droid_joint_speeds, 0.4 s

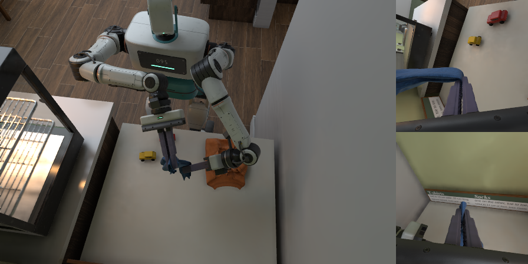R joints 113 -1 -83 76 -116 69 -102, 593 164 1065, 75 36 -55, 25 -93 -26, 6. L joints 126 -8 139 87 85 97 -21, 535 194 899, 16 -80 -57, -52 42 -74, 4. Torso joints 196. Base. Camera 888 299 1829, -49 -9 -87, -21 98 1

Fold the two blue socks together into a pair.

[-0.02, 0.00, -0.02, 0.03, -0.04, 0.00, 0.08, 0.97, 0.01, 0.00, 0.01, 0.00, -0.01, -0.01, -0.63, 1.00, 0.000, 0.000, 0.000, 0.000]
